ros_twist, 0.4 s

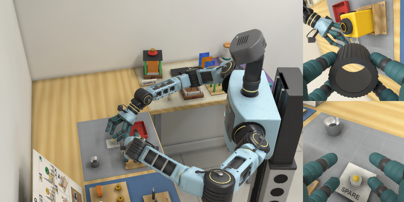R 610 -125 63, 61 55 -57, 67 -75 0, 39, tips 19 -28 131, 19 28 131, -19 27 131, -19 -27 131. L 509 122 222, 20 -74 -64, 2 66 -75, 39, tips 18 27 130, 19 -28 130, -19 -26 130, -19 26 131. Base. Camera 379 1243 1302, 3 -79 -61, -100 -3 -1

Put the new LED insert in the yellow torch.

right_twist: {linear: {x: 0.023, y: 0.011, z: -0.046}, angular: {x: 0.00, y: 0.00, z: 0.00}}
right_gripper: {position: 0.040}
right_thumb: {thumb_x: 0.000, thumb_y: 0.000, thumb_z: 0.000}
right_index: {index_x: 0.000, index_y: 0.000, index_z: 0.000}
right_middle: {middle_x: 0.000, middle_y: 0.000, middle_z: 0.000}
right_ring: {ring_x: 0.000, ring_y: 0.000, ring_z: 0.000}
left_twist: {linear: {x: 0.000, y: 0.000, z: 0.000}, angular: {x: 0.00, y: 0.00, z: 0.00}}
left_gripper: {position: 0.024}
left_thumb: {thumb_x: 0.000, thumb_y: 0.000, thumb_z: 0.000}
left_index: {index_x: 0.000, index_y: 0.000, index_z: 0.000}
left_middle: {middle_x: 0.000, middle_y: 0.000, middle_z: 0.000}
left_ring: {ring_x: 0.000, ring_y: 0.000, ring_z: 0.000}
cmd_vel: {linear: {x: 0.000, y: 0.000}, angular: {z: 0.000}}
